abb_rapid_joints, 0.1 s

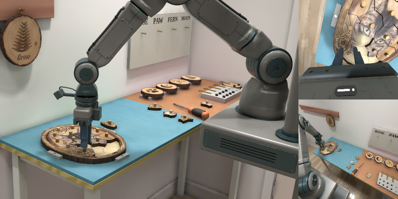R joints -42 50 0 92 0 38 14, 478 374 832, 0 0 -100, 45 -89 0, 28. Torso joints 544. Base. Camera -277 1208 1331, 51 -80 -30, -83 -55 6
MoveAbsJ [-42.0,50.2,-0.2,91.9,0.4,38.0,14.5], vmax, fine, tool0;
g_MoveTo 28.4;
Set_torso [543.8];
Set_base [0.0,0.0,0.0];

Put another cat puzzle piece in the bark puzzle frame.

MoveAbsJ [-39.9,46.2,-1.1,97.5,1.4,36.5,15.4], vmax, fine, tool0;
Set_base [-0.1,0.0,0.0];
